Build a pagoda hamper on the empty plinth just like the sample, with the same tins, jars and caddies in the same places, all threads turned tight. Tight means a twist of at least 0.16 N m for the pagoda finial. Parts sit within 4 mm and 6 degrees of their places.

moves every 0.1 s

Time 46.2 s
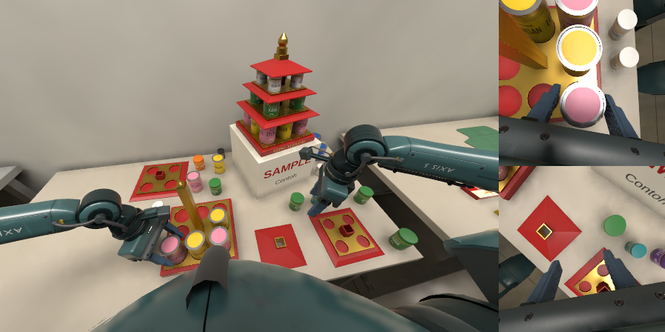C544 R545604318483598506534500594063e623550284 L450624294540591497492501400063e372546255 E490544

hold
L499495500
L499485500
L500477500
L500473500500501500500
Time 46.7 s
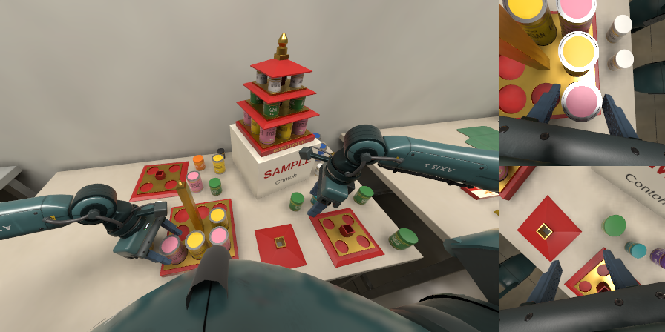C544 R545604318483598506534500594063e623550284 L450619294540591498491501400063e371544253 E490544

L496476501500504499509
L489483502499508497500
L479490503499512496500
L470493505499515495500
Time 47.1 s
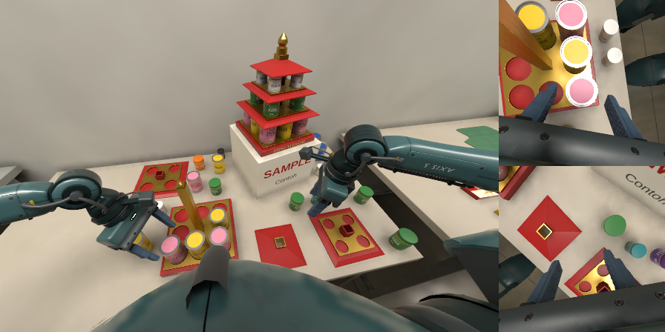C544 R545604318483598506534500594063e623550284 L445611294543590493481501402072e369542249 E490544

L464497506498516495500
L462500507498517495500e498499497
L463504506498517496500
L466506506498516496500
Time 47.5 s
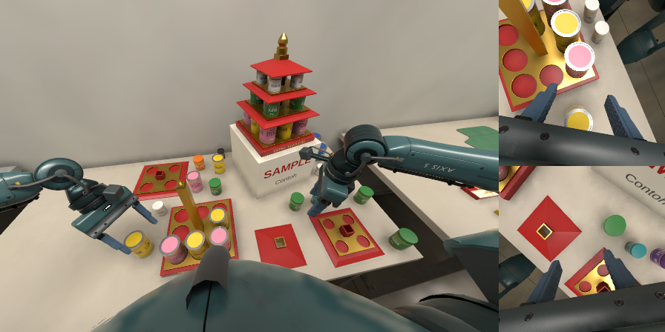C544 R545604318483598506534500594063e623550284 L430611297546587480458501409072e369542247 E490544

L473509504498514497500
L481511503498512497500
L489512501499508498500
L495512500500504500500
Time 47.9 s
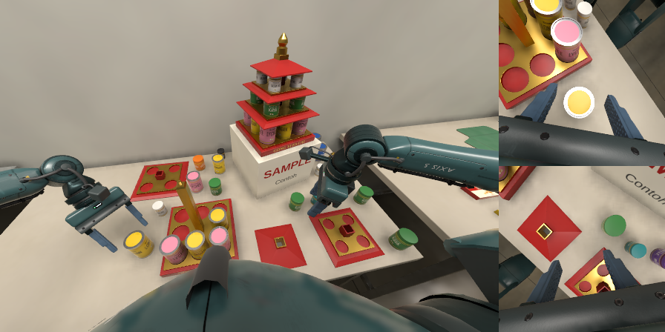C544 R545604318483598506534500594063e623550284 L421615298545584470444501417072e370544250 E490544

L499509500
L500504500500500500500
hold
hold
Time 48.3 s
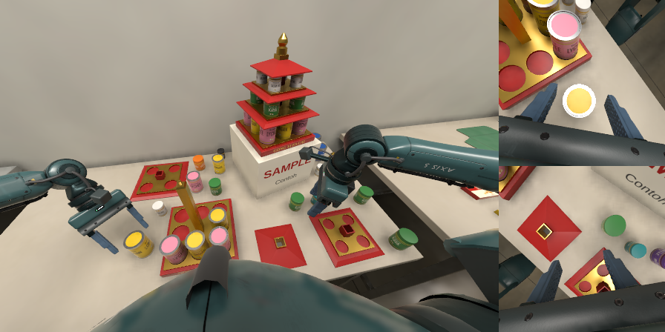C544 R545604318483598506534500594063e623550284 L420617298545584469443500418072e370545251 E490544

hold
L500507501
L500515501
L500521500
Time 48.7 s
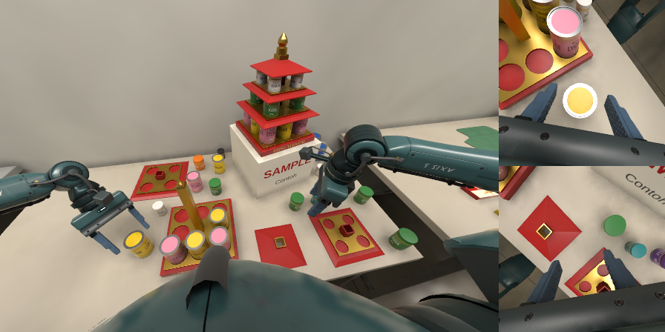C544 R545604318483598506534500594063e623550284 L421620298545584469443500418072e370546251 E490544

L500523500
L500520499
L500515500500500500469
L500509500
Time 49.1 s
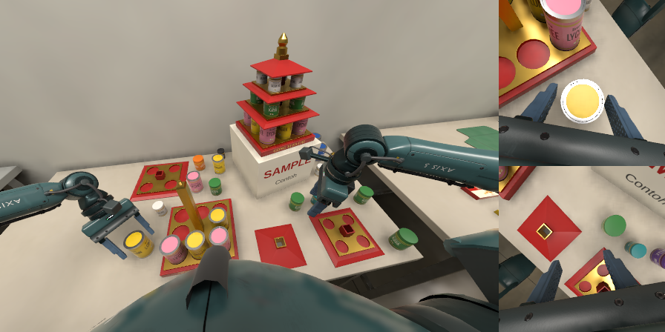C544 R545604318483598506534500594063e623550284 L421628298545584469443500418068e371549253 E490544

hold
L500502500
hold
hold
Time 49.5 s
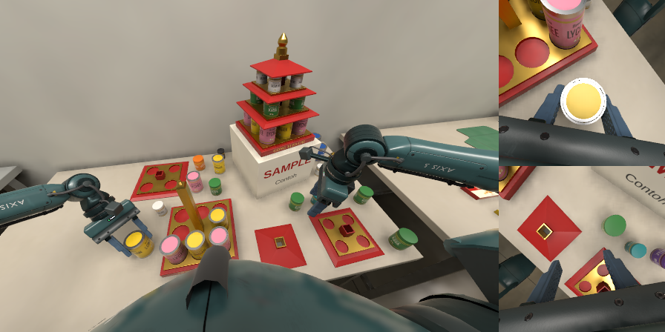C544 R545604318483598506534500594063e623550284 L421629298545584469443500418052e371549254 E490544

L500494500e499494499
L501487502500501500500
L503482510500503500500
L505481518500504500500
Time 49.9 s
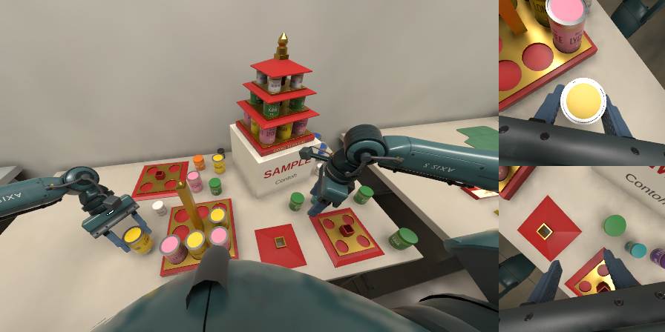C544 R545604318483598506534500594063e623550284 L421624301544584468441500420052e372547255 E490544

L510481529500506500500
L517483533500507500500
L524485528500507500500
L529487519500507500500
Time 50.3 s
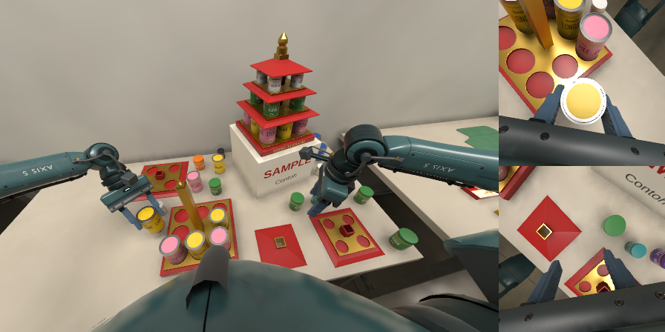C544 R545604318483598506534500594063e623550284 L429618312541584463433500426052e378546267 E490544

R500500500 L533491505500508500500e514497521
L536494495500508500500e511496515
L533498488500506500500e507498509
L526502487500505499500e505501506
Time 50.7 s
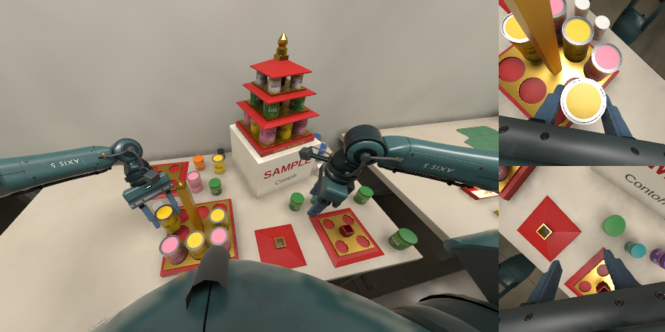C544 R545604318483598506534500594063e623550284 L443616310537584460426500433052e383545274 E490544

L516509489500504499500e504502505
L508511494500503500500e503504503
L504511498e503506503
L501510499e502505502
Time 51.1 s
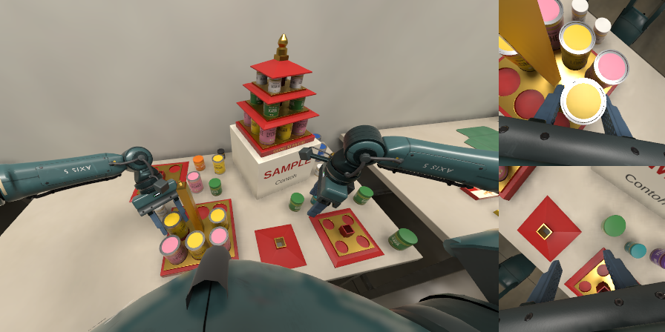C544 R545604318483598506534500594063e623550284 L447621308535584458423500436052e385547276 E490544

hold
L500501500
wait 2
L500500500
L500501500
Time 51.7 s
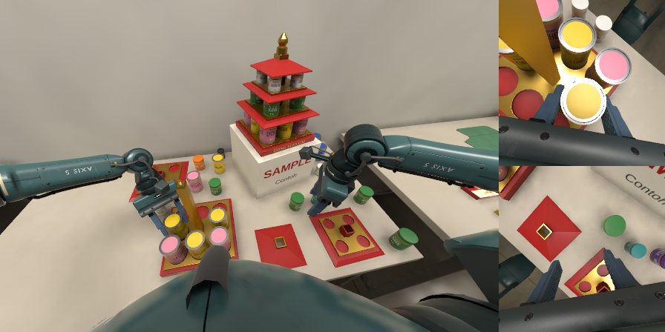C544 R545604318483598506534500594063e623550284 L447621308535584458424500436052e385547276 E490544

L500503500
L500504501
L500504500
L500505500
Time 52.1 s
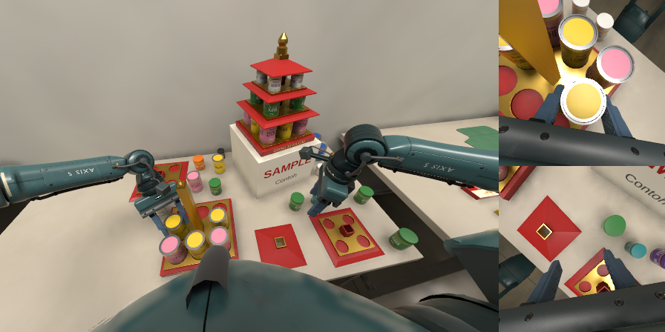C544 R545604318483598506534500594063e623550284 L447623308536584458424500436052e385548277 E490544

hold
hold
hold
L500501500500500500511
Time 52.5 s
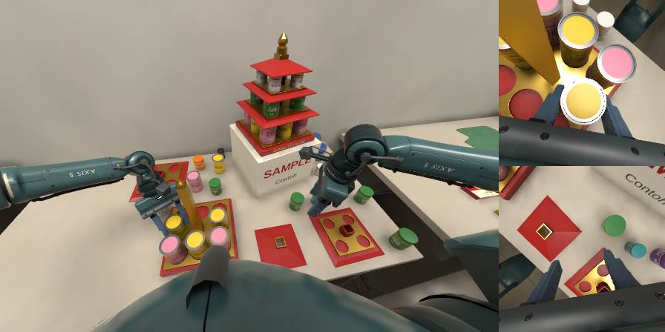C544 R545604318483598506534500594063e623550284 L447624308536584458424501436053e385549277 E490544

hold
hold
hold
L500494500
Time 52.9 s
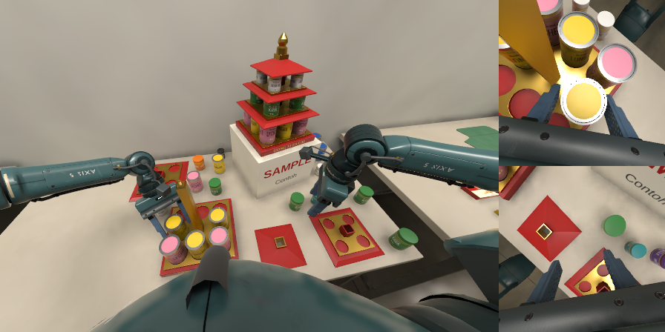C544 R545604318483598506534500594063e623550284 L447624308536584458424500436063e385549277 E490544

L500485500
L500477500
L500475500
L500477504501501501500
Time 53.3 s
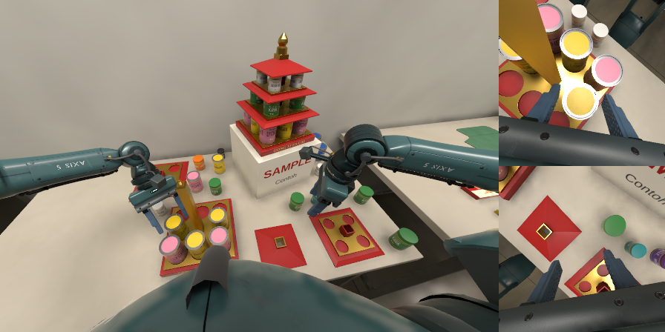C544 R545604318483598506534500594063e623550284 L447615308535584459423501436063e384545275 E490544

L499483512503503502500
L499488525505505504509
L500492539507506505500e520491522
L500494548507506506500e528492528
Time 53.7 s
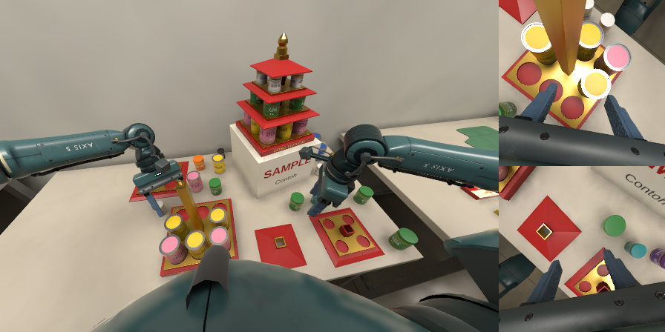C544 R545604318483598506534500594063e623550284 L446610320528589463419501441072e388542280 E490544

L500497553508507506500e532495528
L500500555508507505500e536498528
L500503555508507505500
L500506552509506505500
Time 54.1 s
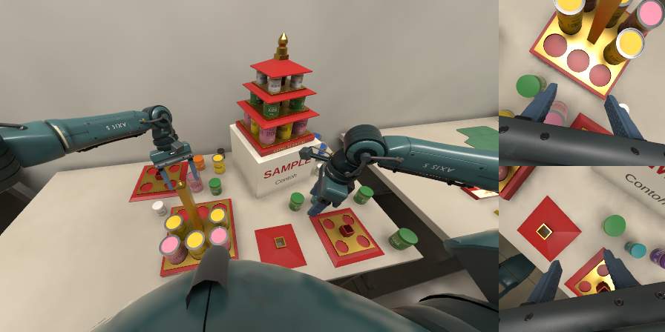C544 R545604318483598506534500594063e623550284 L446610343517594471414500450072e403541292 E490544

L500508549509506505500
L500510541508506504500
L500513530507505503500
L499514519505504503500
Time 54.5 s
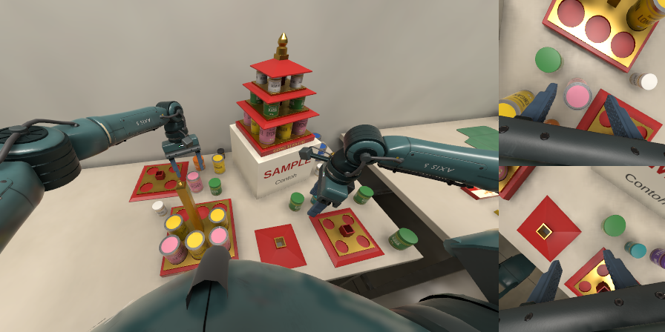C544 R545604318483598506534500594063e623550284 L446615358511597479410501456072e418545299 E490544

L499513509503502502500
L499509504
L499504501501500500500
hold
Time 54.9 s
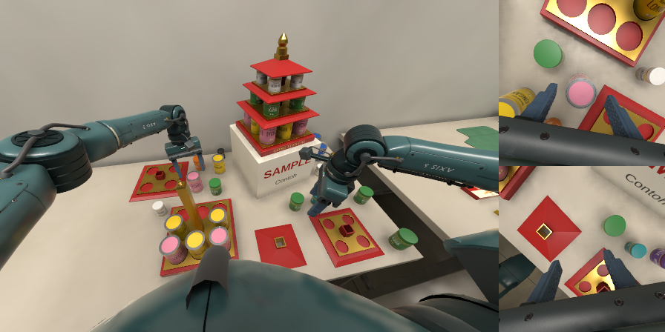C544 R545604318483598506534500594063e623550284 L446618360509598481409500458072e422547300 E490544

hold
hold
L500508500
L500515500
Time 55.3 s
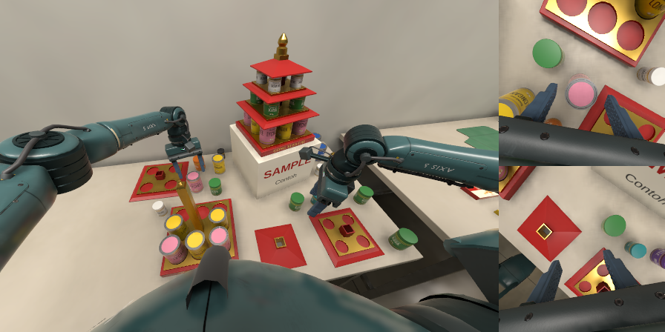C544 R545604318483598506534500594063e623550284 L446620360509598481409500458072e421547300 E490544

L500522500
L500522500
L500520500
L500515500500500500469
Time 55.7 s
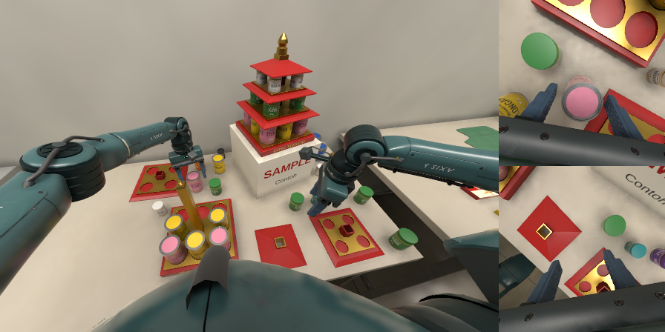C544 R545604318483598506534500594063e623550284 L446628360509598481409500458072e424553300 E490544

L500510500
L500505501
hold
hold
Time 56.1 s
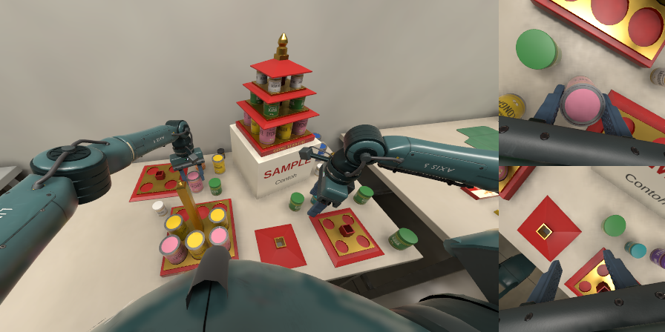C544 R545604318483598506534500594063e623550284 L446630360509598481409500458052e426555300 E490544

hold
L500493500
L498486498
L491481494500502500500
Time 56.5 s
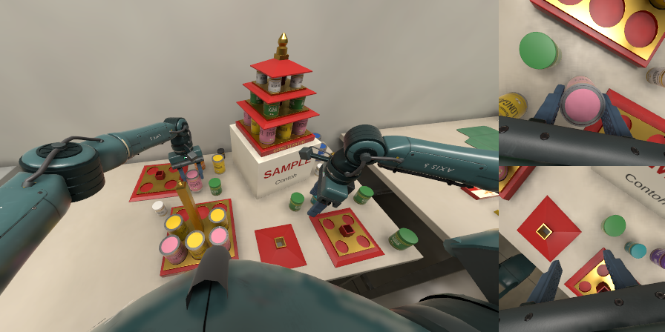C544 R545604318483598506534500594063e623550284 L445627359509598481409500458052e424553300 E490544

L483480487500504500500
L475481477500506500500
L471481467500507500500
L478484460500508500500e452479475
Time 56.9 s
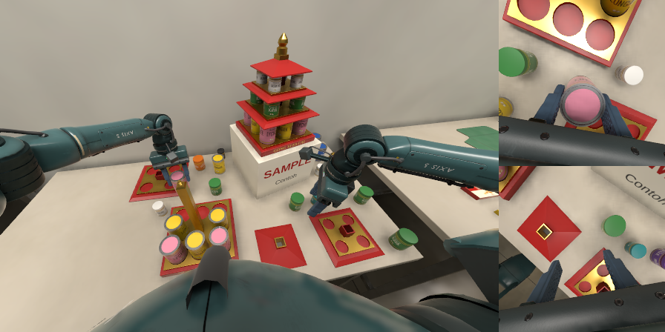C544 R545604318483598506534500594063e623550284 L435619349507598481406500466052e407545294 E490544

L488487457499508500500e460482475
Re501499500 L502491456499508500500e470486479
L513495458499507500500e480491484
L519499465499506500500e489494490
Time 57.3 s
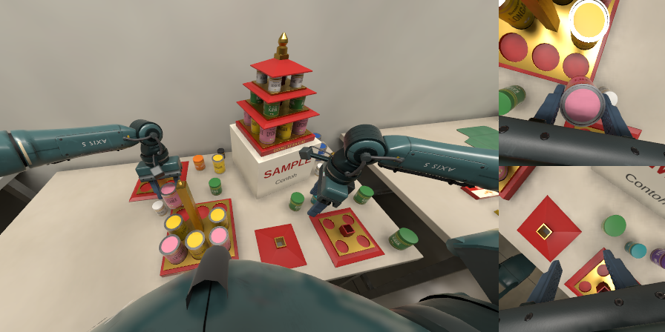C544 R545604318483598506534500594063e623549284 L437616331505598480403500477052e393539285 E490544

L520503473500505499500
L515509483500504499500
L509512491500503500500
L504512497
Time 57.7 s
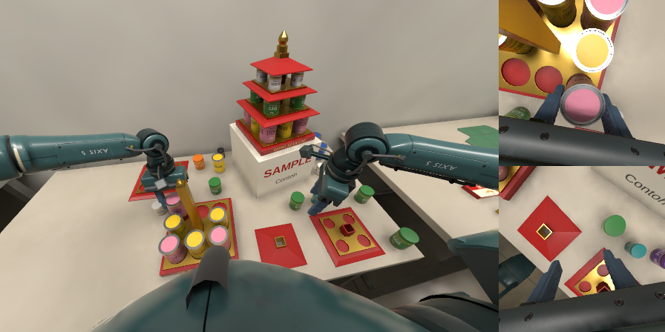C544 R545603318483598506534500594063e623549284 L442618324504598480402501482052e392539284 E490544

L501510499
L500506500
hold
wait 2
L500500501
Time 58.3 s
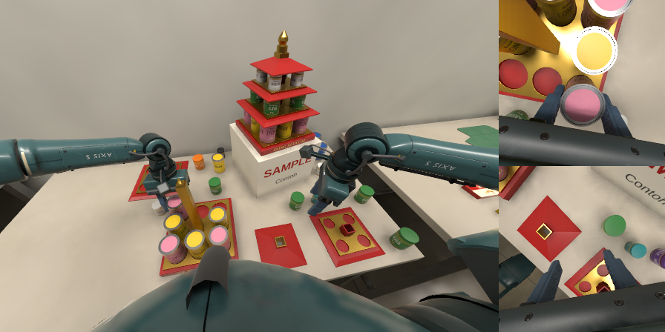C544 R545603318483598506534500594063e623549284 L442621324504598480402501482052e393540285 E490544

L500501501499500500500
L500502501
L500503500
L500505500
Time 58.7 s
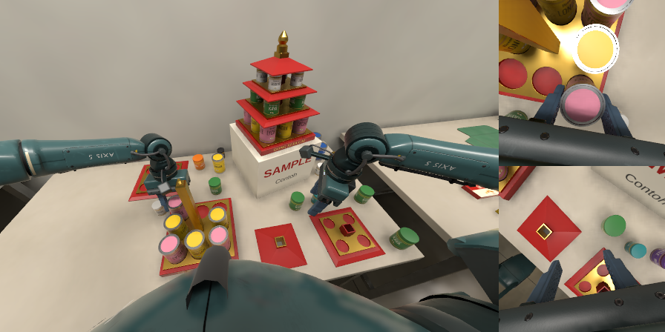C544 R545603318483598506534500594063e623549284 L442622325504598479402501482052e393541285 E490544

L500505500
L500503500
hold
hold
R505495505500501499500 L500501500500500500511
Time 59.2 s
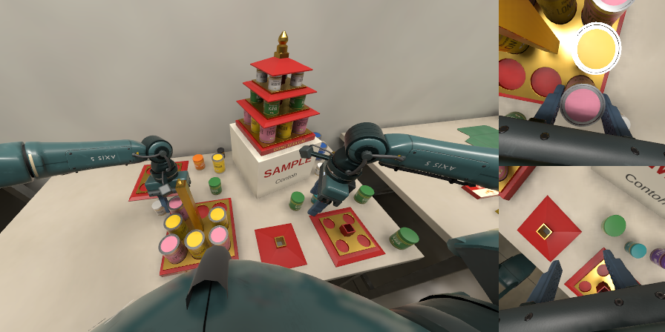C544 R545603318483598506534500594063e623549284 L442623325504598479402501482052e393542285 E490544

R511490511499502498509 L500499500
R520490520499504498500 L500490500
R527494528499504498500 L500479500
R533497534499504497500 L499472500500496500500
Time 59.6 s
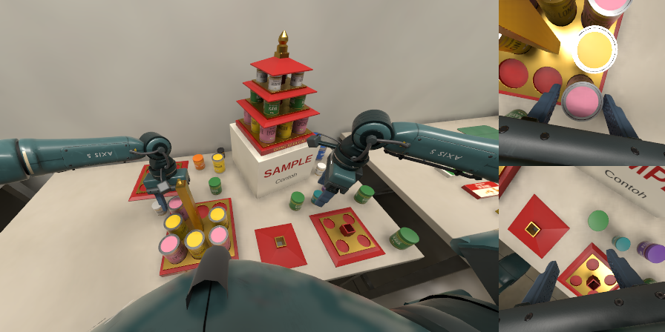C544 R553600326486599506539500592072e624548283 L442619325504598479402501482063e393540285 E490544

R536500537499504497500 L497470499500492500500
R538503538499505497500 L493476497500487500500
R537505537499505497500 L488483496500484500500
R536507537499504497500 L483488495500482500500
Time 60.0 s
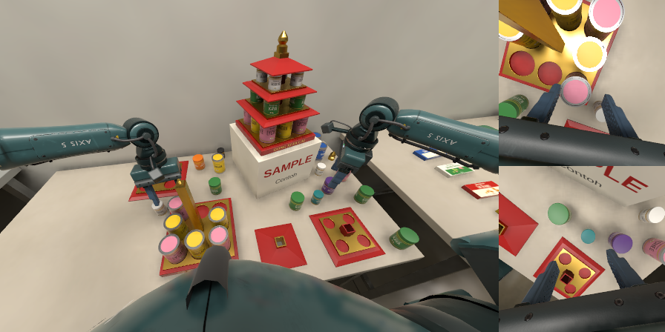C544 R569600342491599505545500589072e624548283 L440609324508598481406501466063e388535280 E490544

R536508537499504497500 L480489495500481500500
R536509537500504497500 L479491494500481500500
R536509537500504497500 L478492494500481500500e485494480
R536511536499504497500 L477492493500481500500
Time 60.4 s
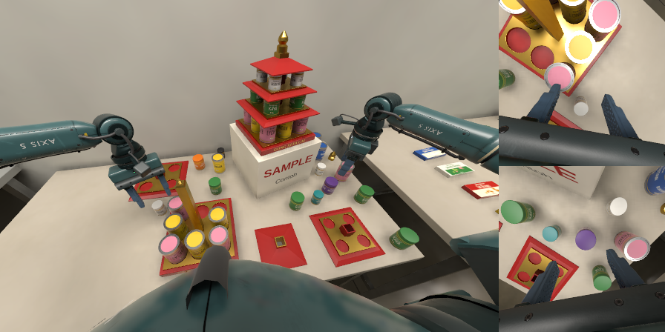C544 R584604357495600503550500587072e621549288 L431605321513598484419501441063e381533272 E490544

R535513536499504497500 L476492493500481501500
R532515533499503497500 L475493493500482501500
R529515529499503497500 L475494493500482500500
R522516523500504497500 L474494493500481500500
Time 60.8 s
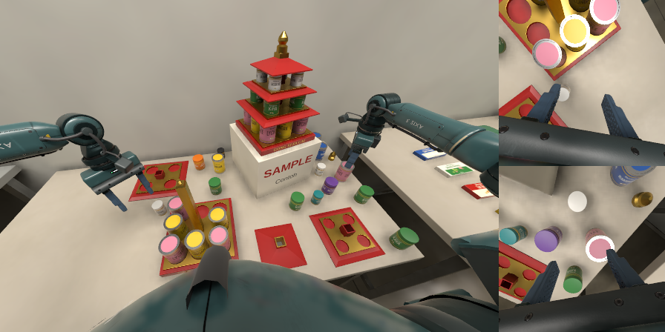C544 R598610370498600501554500584072e614552296 L421602318516598488438501421063e375533262 E490544

R516516517500503498500 L474494492500481500500
R508515509 L474494492500481501500
R503511504500501499500 L474495493500482501500
R500506501 L473495493500482501500
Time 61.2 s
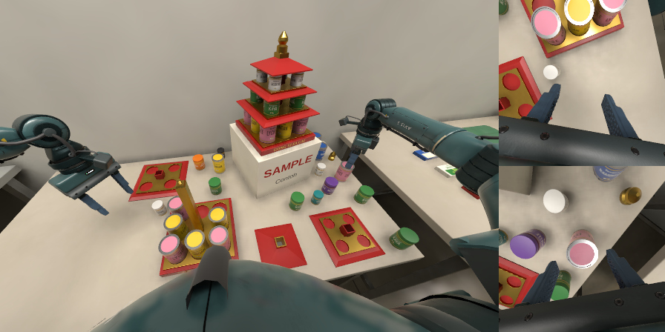C544 R602616375500600500557500582072e610554300 L410599315518598493462501407063e371533252 E490544

R500502500 L473496493500481500500
L473496493500481500500
L473496493500481501500
L474496493500481501500
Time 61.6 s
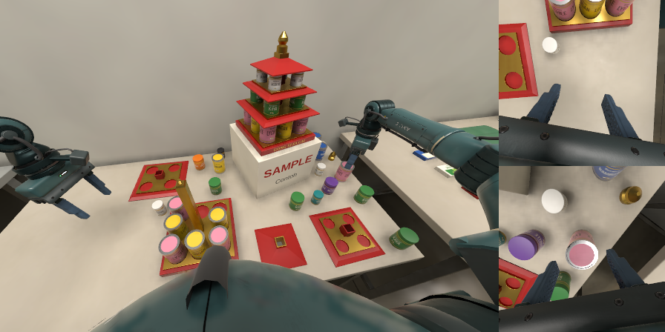C544 R603617375501600500557499582072e610554300 L398598312519598498489500401063e368535242 E490544

L474497493500481500500
L474498493500482500500
L475499493500482501500
L475500493500481501500
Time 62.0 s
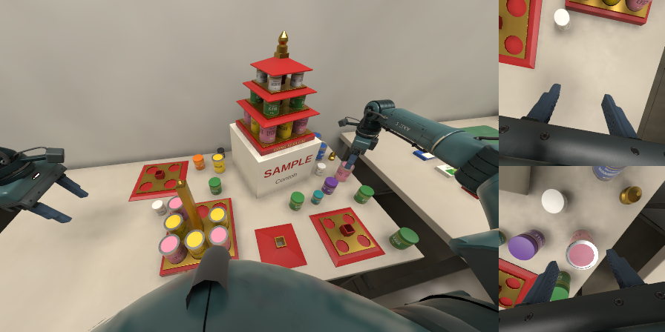C544 R603617375501600500557499582072e610554300 L387597309518598503516500401063e366537234 E490544

L476500494500481501500
L477501494500481500500
L478502494500482500500
L481504495500483500500
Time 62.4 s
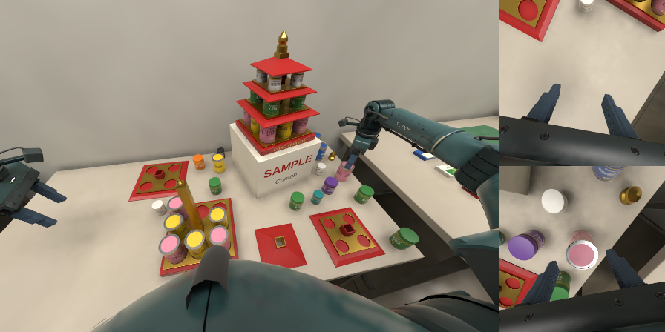C544 R603617375501600500557499582072e610554300 L378597306516598508542501409063e366539228 E490544

L484505496500484501500
L489506497499486501500
L493506498500489500500
L496505500500492500500
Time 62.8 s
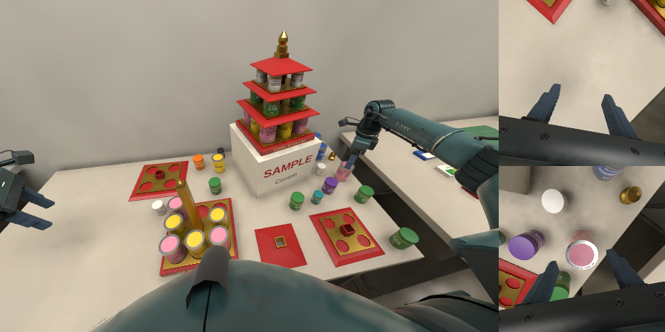C544 R603617375501600500557499582072e610554300 L372599305514598511560500420063e366540225 E490544

L498503500500495500500
L500502500
hold
hold
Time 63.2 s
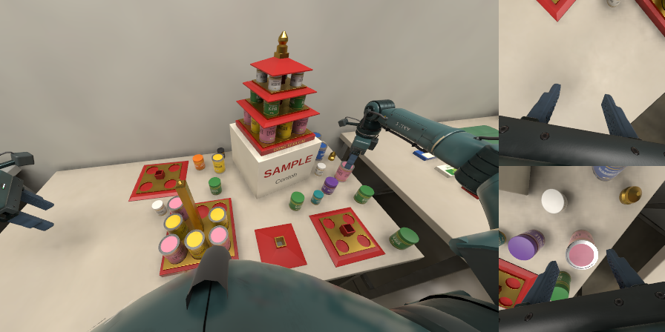C544 R603617375501600500557499582072e610554300 L372600305513598512564500423063e366540225 E490544

hold
R500507500
R499515500
R499522500
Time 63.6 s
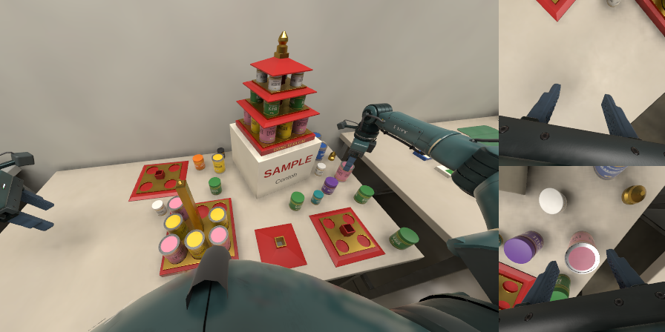C544 R602621375501600500557499582072e609555301 L372600305513598512564500423063e366540225 E490544

R500523500
R500520500
R500515500500500500469
R500509500
